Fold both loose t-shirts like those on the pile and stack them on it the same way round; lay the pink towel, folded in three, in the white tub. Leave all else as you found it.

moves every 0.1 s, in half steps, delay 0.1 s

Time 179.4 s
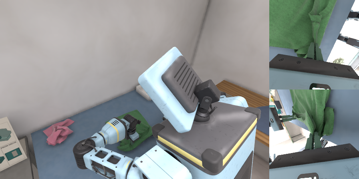C535 R547707417439563452542577547004e656652446 L498711393506600498561495421003e447646334

R504486503 L501482497
L502494499
hold
hold
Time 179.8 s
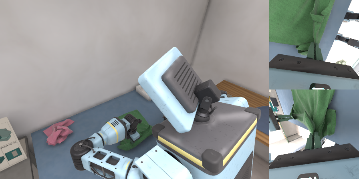C535 R548703418441567454541573554004e656650447 L498707392504600503561500421003e445644333

R500498500
hold
R497494504504498500500 L498494501503500501500
R490480512513490500500 L494474501505500502500
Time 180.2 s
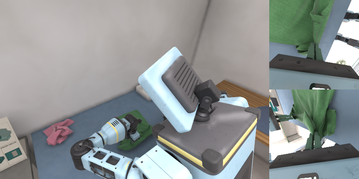C535 R548703418441567454541573554004e656650447 L498707392504600503561500421003e445644333

R485464519522484500500 L489458501505498502500
R482458523525482501500 L486452503507498501500
R482458523525480501500e472478519 L487452505507500501500e490470489
R481456524525480501500e470476520 L486448507507500501500e491466491
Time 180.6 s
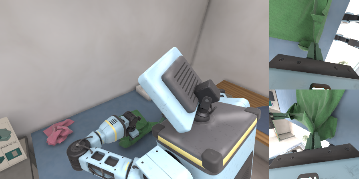C535 R545696422446573459534564569004e652647450 L496698393504600508561504421003e444640330

R481454524525482501500 L485448510507500501500
R481454524525482501500 L485448510506500499500
R479452524525482501500 L483448511507498501500
R479452524525480501500 L484448513507498501500
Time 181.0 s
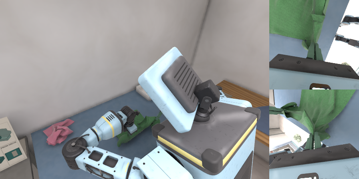C535 R541686427451580466523549584004e646643453 L493687395503599513562508422003e442634328

R480452526523480501500 L482448514505500502500
R480450526523482501500 L483446515505500502500
R480448526525482501500 L481446516508498503500
R479446529529482499500 L480444517512498505500
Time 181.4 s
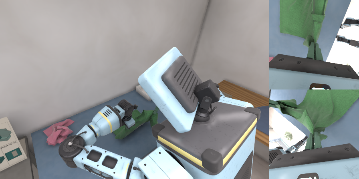C535 R537675432455585475510533594004e639638456 L489675398502598518562513423003e441629327

R477444530530484498500e459458512 L479442520514498509500
R477442530532484497500 L478440523512498510500e500464500
R477438530532484497500 L475438526512498510500e504460503
R475436531531482500500 L474436527512498510500
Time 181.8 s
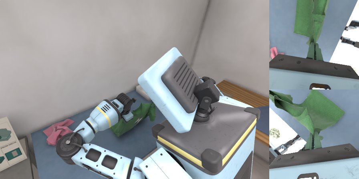C535 R532663439458590489498511599004e630630459 L484662402496596527562524425003e440622326

R475438533531482500500 L473440530512498510500
R475438533530484498500 L471440531513498511500
R476438533530484498500 L472440533514498511500
R475440533531482500500 L472440533514498509500
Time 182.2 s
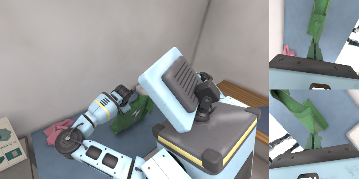C535 R526649446460591505485488598004e622621459 L478649409489593536561535429003e441616327

R475442533531484500500 L472444533512498510500
R475446533529488499500 L472446533513498511500
R473448534528490501500 L472448533513496511500
R473450534526490502500 L472450533514498509500
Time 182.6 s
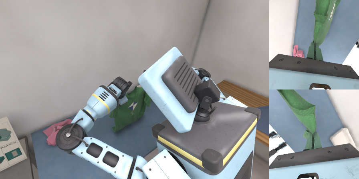C535 R521637453459589521474467591004e615614459 L472637416482588544559546433003e443611328

R474450536525490501500 L472450533514498509500e507476505
R472450537525490501500e483472493 L470450534513498511500
R471452535526490502500e485472492 L469452536513498511500
R471452535524490503500e485476492 L470452538514498509500
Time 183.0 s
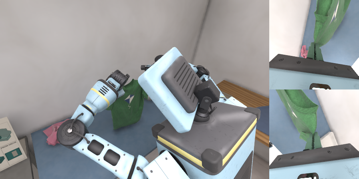C535 R515626461456583534468450581004e610608457 L466626423475582551556556439003e444606330

R470454538526488502500e485478492 L470454538514498509500
R471456540526488502500 L470454538513498511500
R476462533522492502500 L474462532511498508500
R487480518512496501500 L485480519506498503500
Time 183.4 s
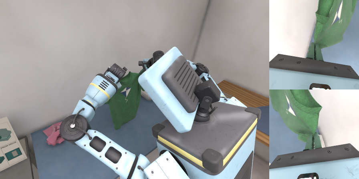C535 R508616469451575545462436567004e607603456 L460616431468575558553565445003e446603333

hold
L500500500501500502500
hold
hold
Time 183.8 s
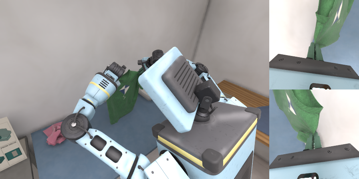C535 R507615470451574546462434565004e606602455 L458615432467574559553566447003e447602334

hold
hold
hold
hold
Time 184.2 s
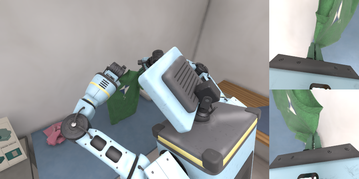C535 R507615470451574546462434565004e606602455 L458615432467574559553566447003e447602334

hold
hold
hold
hold
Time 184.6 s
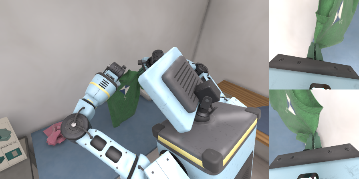C535 R507615470451574546462434565004e606602455 L458615432467574559553566447003e447602334

hold
hold
hold
hold
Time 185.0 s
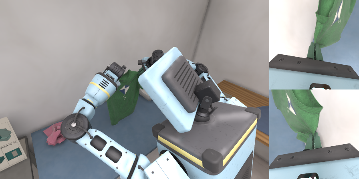C535 R507615470451574546462434565004e606602455 L458615432467574559553566447003e447602334

hold
hold
hold
hold
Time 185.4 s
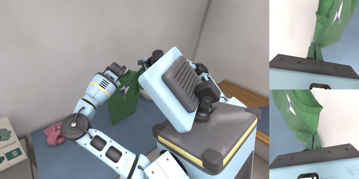C535 R507615470451574546462434565004e606602455 L458615432467574559553566447003e447602334

hold
hold
hold
hold
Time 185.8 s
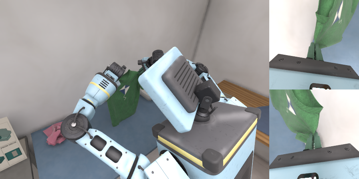C535 R507615470451574546462434565004e606602455 L458615432467574559553566447003e447602334

hold
hold
hold
hold
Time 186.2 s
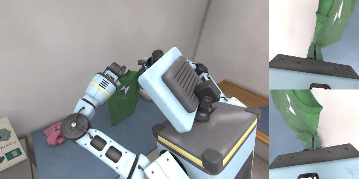C535 R507615470451574546462434565004e606602455 L458615432467574559553566447003e447602334

hold
hold
hold
hold
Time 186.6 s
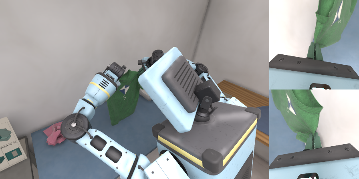C535 R507615470451574546462434565004e606602455 L458615432467574559553566447003e447602334

hold
hold
hold
hold
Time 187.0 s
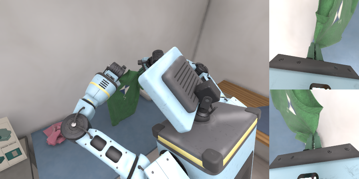C535 R507615470451574546462434565004e606602455 L458615432467574559553566447003e447602334

hold
R478500532504500503500 L475500531504500503500
R454500562507502505500 L451500562507498505500
R445504576507502505500 L441504573508498507500
R447502572508502507500 L444502570508498507500
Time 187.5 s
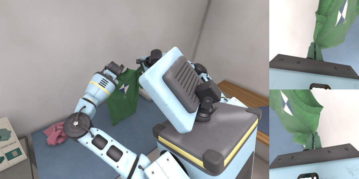C535 R503615476450572549464432563004e602603455 L454615438466572561552568449003e448603337

R451498566511502508500 L447498563510498506500
R454498560511500508500e460500489 L452498559511498508500
R456500559510500506500 L453498556509500509500e521502532
R459500555508502507500 L456500554509500509500e523500535
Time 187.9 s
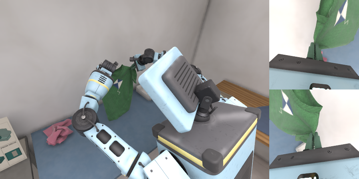C535 R492615491447566553467426559004e593605453 L442615452462566565549574454003e452605345

R463502551508502507500 L461498550511498508500
R468500546511502508500 L465500545511498508500
R471500540511502508500 L468500539510498506500
R473500534509502509500 L473500534508498507500
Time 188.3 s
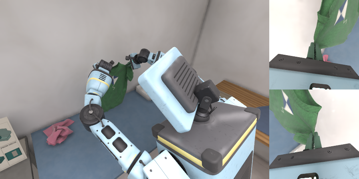C535 R484615502445560558472421555004e585606450 L434615463458560568546579459003e457606352

R477502530508502507500 L476500528509498509500
R482504525510502506500 L481502524508498507500
R483510520 L483510520506498503500
R485518519 L485520519
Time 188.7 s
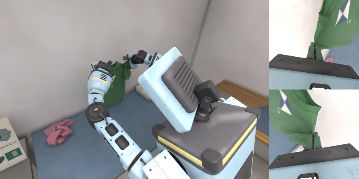C535 R479616509443554562476417550004e580608447 L428616470454554571542583464003e461608357

R488532515 L489534517
R489544514 L489542513
R492546511 L492546511
R496542505 L496544505
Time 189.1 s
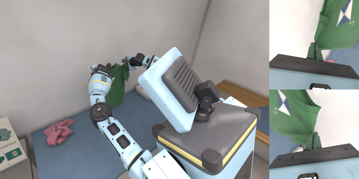C535 R476622512443553563477416549004e576611446 L426622473454553572542584465003e463612360

R503538496497500499500 L504538495497502499500
R511534487496498497500 L511534486496502497500
R520532474495498496500 L518532475495500496500e473504474
R528530467494500497500 L524530465493500495500
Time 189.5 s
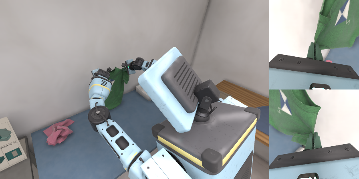C535 R476631512443554562476417550004e578616448 L426631473455554571542583464003e461616358

R532528458494500497500e550502526 L532528458493502495500
R535532455493500495500 L536532452493502495500
R537532454495498494500 L536534452
R537532454495498496500 L536532452495500496500
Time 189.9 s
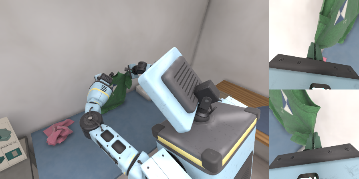C535 R483638503444558559473420554004e588617453 L433638464457559569545580460003e453618350

R535536455493500495500 L535538455493502495500
R534538457493500495500 L534538457493502495500
R533540456493498495500 L533542456492500493500e483508471
R533544456493498495500 L534544453492500493500e484508470
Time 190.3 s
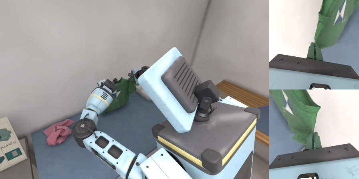C535 R491645493446563556470423557004e597620456 L440645454459562567547577457003e448621342

R535546455493498495500 L537542454493502495500e484512470
R537544454493498495500 L537546454493502495500e485516472
R539550453493500495500 L536550452493500495500e486518473
R536544452493500495500 L536544452493502495500
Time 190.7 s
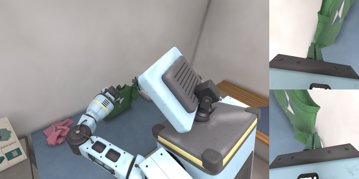C535 R498655483447567552466427560004e604624458 L448655444463567564550573452003e445624336

R536548452492498493500 L536548452492502493500
R536548452492498493500 L536550452492502493500
R537550454492498493500 L536548452490502494500
R537550454491498491500e519512501 L538550451489500492500
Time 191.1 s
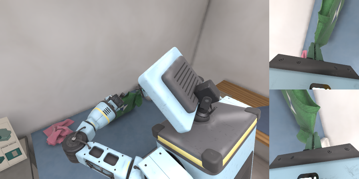C535 R506665473450572548463432564004e610628459 L456665434466572561552568448003e442628330

R537550454489500492500e519510501 L539550453489500492500
R536550452489500492500 L538552451489502492500
R538552451489498492500 L538550451492502493500e494514480
R536550452492498493500 L536550452492502493500
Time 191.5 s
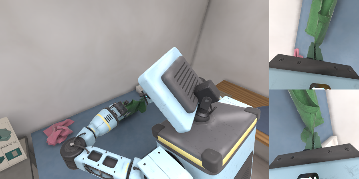C535 R514676463454578542459439568004e614631459 L464676424471578555555561443003e441632327

R536550452493498495500 L536548452492502493500
R537550454493498495500 L538550451492502493500
R537550454493498495500 L536550452493502495500
R536550452493500495500 L536550452493500495500
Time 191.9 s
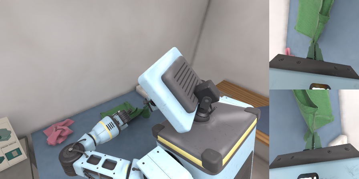C535 R522687452457582537455445571004e619636459 L472687413475582551557555439003e440636323

R536550452493500495500 L536550452493500495500
R535546455495498494500e512518496 L535546455493502495500
R536546457495498494500e510516497 L535546455493502495500
R532544458493498495500 L533542456493500495500e503518492
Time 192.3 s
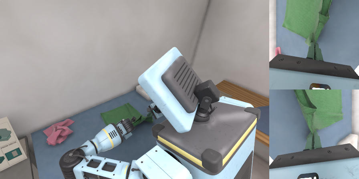C535 R530697442460586532453450573004e621642458 L479697403479586547558550436003e440642320

R532542458493500495500 L532540458494500497500e503518492
R529536460495500496500 L530536462495502496500e504520491
R530538462 L530538462495502496500e504524491
R530536462496498497500 L530536462496500497500e505524493
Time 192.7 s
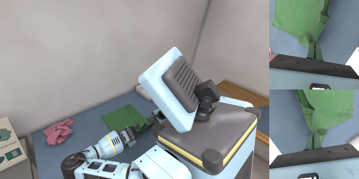C535 R537706433462588528451455574004e623646457 L486706394482588544559545433003e441647317

R529532465496500497500 L529532465496500497500e505520493
R527532466496500497500 L528532463
R525530467496500497500 L525530467496500497500
R523526470495498496500 L523526470495500496500
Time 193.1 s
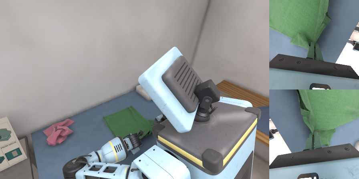C535 R543714426464589526450458575004e625651455 L492714387484589542560543432003e442652316

R513516482 L513516482
L503504494
hold
R500500500
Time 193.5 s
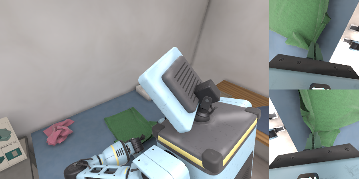C535 R546717421465591524448460576004e626654454 L496717382485590540561540431003e443654314

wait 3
R504510498 L501508497
R504518495 L504516495
R505518493 L505516493
R505512493500500500508 L505510493501500502509
